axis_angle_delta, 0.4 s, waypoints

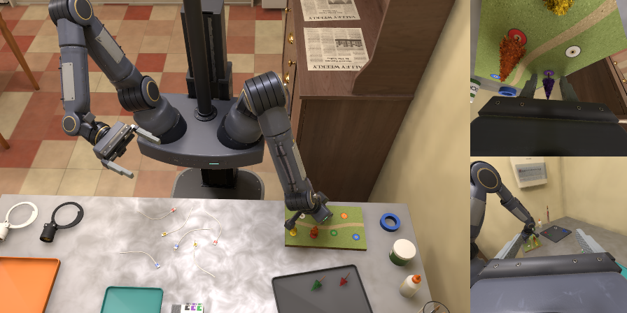R 398 -78 1133, 39 92 -7, 92 -39 -7, 110. L 336 440 836, -36 41 -84, -77 -64 1, 46. Camera 1019 265 1962, -61 -9 -79, -12 99 -3

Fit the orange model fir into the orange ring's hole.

right position: 0.0 0.0 0.0
left position: 3.7 -1.8 4.2; rotation: 0.33 -0.10 -0.94 2.5
